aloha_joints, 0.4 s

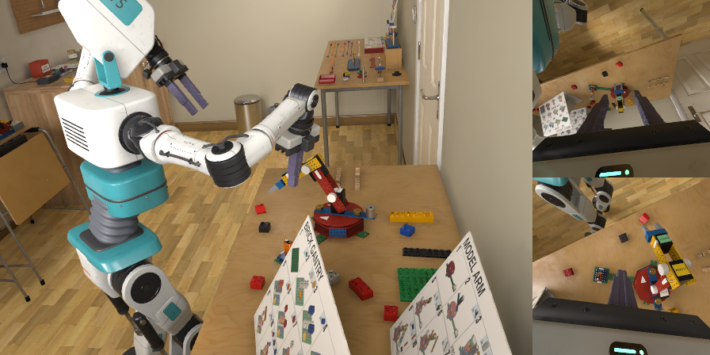R joints 111 90 -99 105 -73 100 -78, 349 -437 1004, -3 23 -97, 100 10 -1, 0. L joints 141 34 -99 127 118 -50 31, 322 -39 1163, 27 -53 -80, 89 46 -1, 60. Torso joints 364. Base. Camera -475 -1376 1607, 56 72 -42, 75 -65 -10
[2.464, 0.588, -1.734, 2.214, 2.064, -0.864, 0.547, 0.47, 1.946, 1.577, -1.727, 1.827, -1.280, 1.746, -1.363, 0.00, 0.364, 0.000, 0.000, 0.000]

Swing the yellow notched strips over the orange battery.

[2.463, 0.589, -1.733, 2.212, 2.067, -0.866, 0.543, 0.47, 2.031, 1.190, -1.806, 1.621, -1.209, 1.763, -1.300, 0.00, 0.363, 0.000, 0.000, 0.000]
